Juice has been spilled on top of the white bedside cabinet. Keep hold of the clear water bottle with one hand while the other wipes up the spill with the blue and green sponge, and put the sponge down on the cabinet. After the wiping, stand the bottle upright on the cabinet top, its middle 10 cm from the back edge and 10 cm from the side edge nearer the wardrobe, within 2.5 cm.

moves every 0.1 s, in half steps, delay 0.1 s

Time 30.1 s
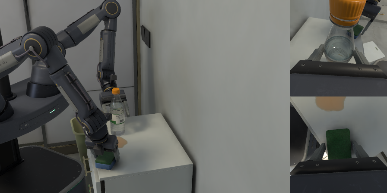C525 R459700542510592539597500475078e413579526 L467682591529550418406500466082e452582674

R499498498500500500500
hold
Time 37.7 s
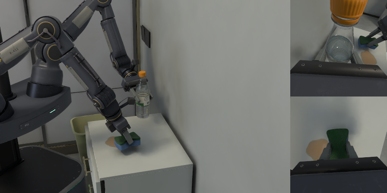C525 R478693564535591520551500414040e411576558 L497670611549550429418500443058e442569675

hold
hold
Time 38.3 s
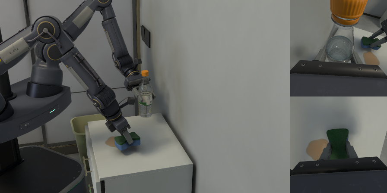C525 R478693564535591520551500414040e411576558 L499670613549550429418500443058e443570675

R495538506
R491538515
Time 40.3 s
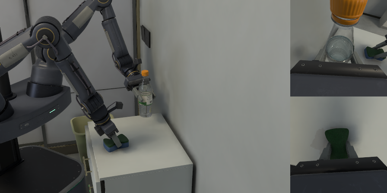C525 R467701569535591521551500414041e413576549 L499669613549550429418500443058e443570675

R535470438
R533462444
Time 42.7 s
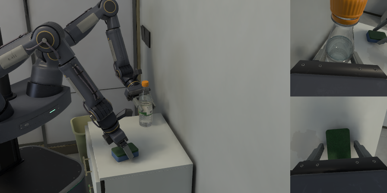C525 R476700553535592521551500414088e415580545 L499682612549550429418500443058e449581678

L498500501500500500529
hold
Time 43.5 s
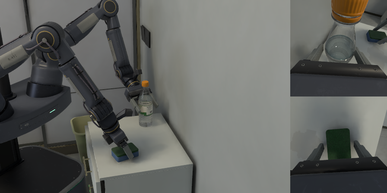C525 R476700553535592521551500414088e415580545 L499682613549550429418500443094e449581678

R485462491500500500508 L478482530500500500508
R477440487 L465472547
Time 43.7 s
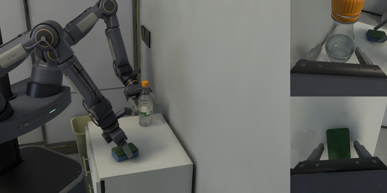C525 R476698553534592521551500414088e414578545 L498681615550550429418501443105e448580678

R471424485500500500514 L458460557500500500503
R465414481 L455450563
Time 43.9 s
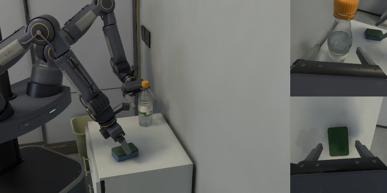C525 R473691551535592521551500414102e411573545 L494678620550550429418500443110e445577679

R464412480500500500505 L455444563
R465416481 L457442559
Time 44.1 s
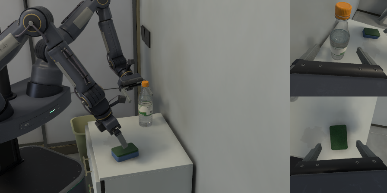C525 R470682549535592521551500414108e406566545 L490673627550550429418500443110e440571679

R472432486 L465448550
R481456489500500500500 L476464531
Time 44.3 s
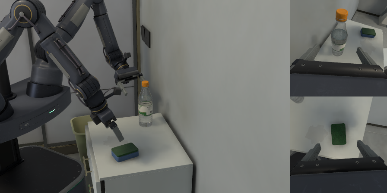C525 R466674547535591521551500414108e400559546 L485667633550550429418500443110e434564678

R490476493 L486480518
R495488496
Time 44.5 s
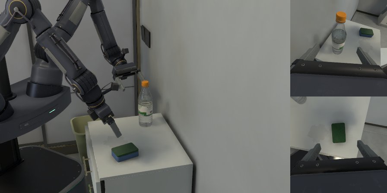C525 R465670546535591521551500414108e397556546 L483664636550550429418500443110e430560677

hold
hold
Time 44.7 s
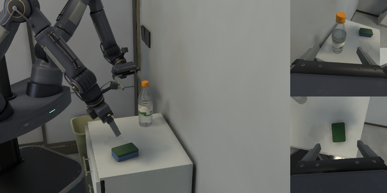C525 R465669546535591521551500414108e396555546 L483663636550550429418500443110e429559676

hold
hold
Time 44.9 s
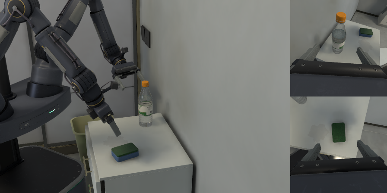C525 R465669546535592521551500414108e396555546 L483663636550550429418500443110e429560677

hold
hold
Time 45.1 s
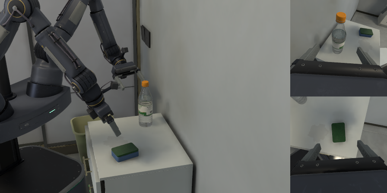C525 R465669546535592521551500414108e396555546 L483663636550550429418500443110e429560677

hold
hold
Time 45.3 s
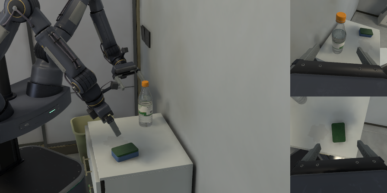C525 R465669546535592521551500414108e396555546 L483663636550550429418500443110e429560677

hold
hold
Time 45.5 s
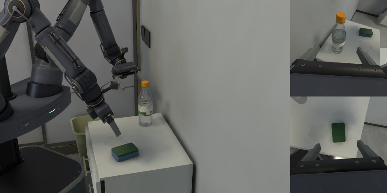C525 R465669546535592521551500414108e396555546 L483663636550550429418500443110e429560677

hold
hold
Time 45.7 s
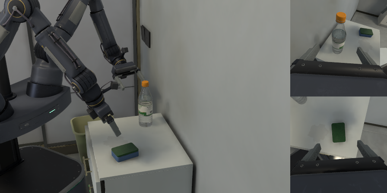C525 R465669546535592521551500414108e396555546 L483663636550550429418500443110e429560677

hold
hold
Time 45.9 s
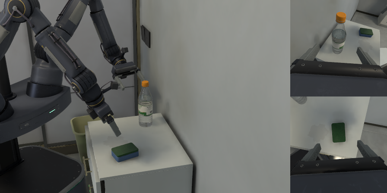C525 R465669546535592521551500414108e396555546 L483664636550550429418500443110e429560677

hold
hold
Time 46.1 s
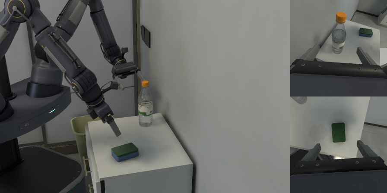C525 R465669546535592521551500414108e396555546 L483663636550550429418500443110e429560677

done
